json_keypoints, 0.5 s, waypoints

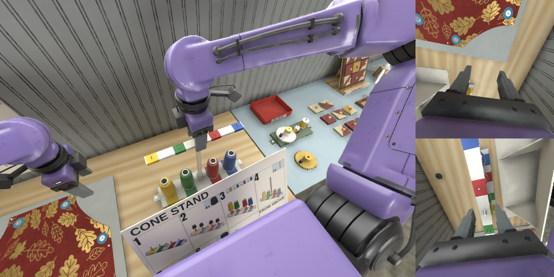R 369 -116 271, 0 0 -100, -100 0 0, 44. L 430 208 172, 0 0 -100, 100 0 0, 59. Base. Head -25 54. Camera 117 -31 636, 53 -25 -81, -42 -91 0
{"right": {"points": [369.0, -116.2, 391.4, 401.3, -116.1, 271.4, 336.9, -115.9, 271.3]}, "left": {"points": [430.2, 207.7, 291.6, 469.7, 207.9, 171.5, 390.3, 208.1, 171.7]}, "base": [0.0, 0.0, 0.000], "head": [-0.436, 0.942]}

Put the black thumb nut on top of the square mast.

{"right": {"points": [420.0, -133.9, 420.6, 453.9, -136.8, 301.1, 390.0, -145.3, 300.6]}, "left": {"points": [430.3, 207.7, 291.7, 469.8, 207.9, 171.7, 390.4, 208.0, 171.8]}}
